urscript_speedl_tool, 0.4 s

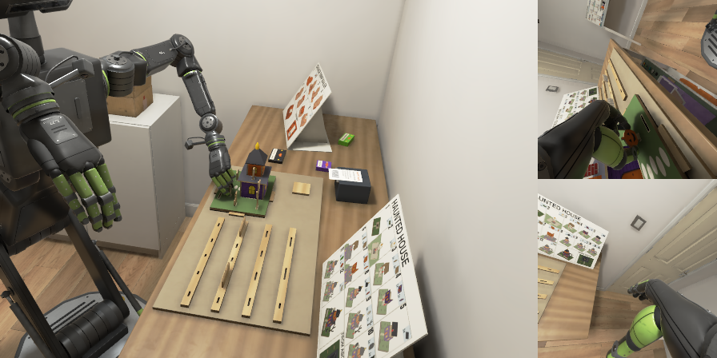R -253 378 528, 0 100 0, 83 0 -56, 96, tips 15 -12 123, 21 106 124, 4 106 125, -13 107 122, -28 104 102. L -83 759 1177, 51 86 -7, 14 0 99, 17, tips 15 -24 124, 15 -68 125, 7 -43 69, -10 -41 61, -21 -40 55. Base. Camera 806, 3 52 86, 100 -7 0

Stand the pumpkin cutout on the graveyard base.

speedl(in_tool([0.000, -0.001, 0.000, 0.00, 0.00, 0.00]), a=5) # right
rq_move(0) # right
set_thumb([0.000, 0.000, 0.000]) # right
set_index([0.000, 0.000, 0.000]) # right
set_middle([0.000, 0.000, 0.000]) # right
set_ring([0.000, 0.000, 0.000]) # right
set_little([0.000, 0.000, 0.000]) # right
speedl(in_tool([0.002, 0.001, 0.005, 0.00, 0.00, 0.00]), a=5) # left
rq_move(248) # left
set_thumb([0.000, 0.000, 0.000]) # left
set_index([0.000, 0.000, 0.000]) # left
set_middle([0.000, 0.000, 0.000]) # left
set_ring([0.000, 0.000, 0.000]) # left
set_little([0.000, 0.000, 0.000]) # left
set_base([0.000, 0.000, 0.000])
